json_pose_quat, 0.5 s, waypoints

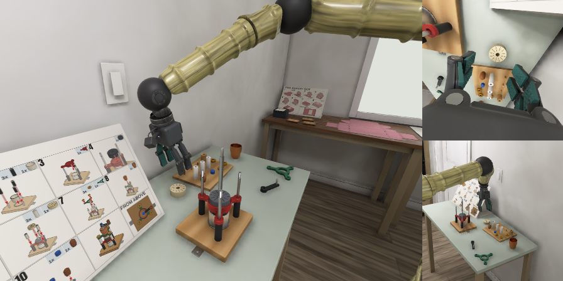R 883 -314 130, -17 -18 -97, 77 -63 -2, 76. Base. Camera 769 244 423, 0 -94 -35, -100 -1 3
{"arm": {"position": [0.883, -0.314, 0.130], "rotation": [0.046, 0.896, 0.425, -0.116], "gripper": 0.076}, "base": [0.000, 0.000, 0.000]}

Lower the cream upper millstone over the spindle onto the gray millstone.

{"arm": {"position": [0.890, -0.320, 0.054], "rotation": [0.071, 0.850, 0.508, -0.123]}}
